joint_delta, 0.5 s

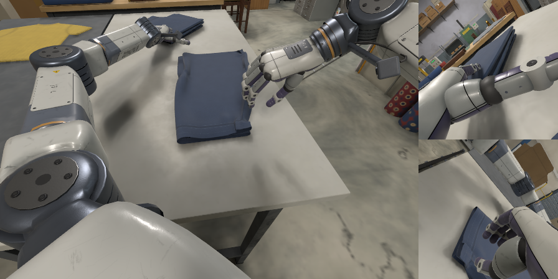R joints 94 -2 -75 65 132 -80 -75, 444 190 108, -5 28 -96, -77 60 21, 32, tips 15 23 124, 21 70 126, 4 71 125, -12 71 122, -28 73 109. L joints 85 72 -90 54 52 -29 44, 638 764 1, 35 28 -89, -70 -55 -45, 96, tips 122 -3 33, 25 -135 107, 5 -141 113, -15 -133 108, -35 -118 92. Torso joints 461. Base. Head 41 49. Camera 108 50 370, 50 44 -75, 66 -75 0

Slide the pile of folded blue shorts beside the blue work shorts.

R501497499495500499499501t500500500i500500500m500501500r500500500l500500500 L488553506515560508445500t500503498i500499499m491513508r498502502 B500500500
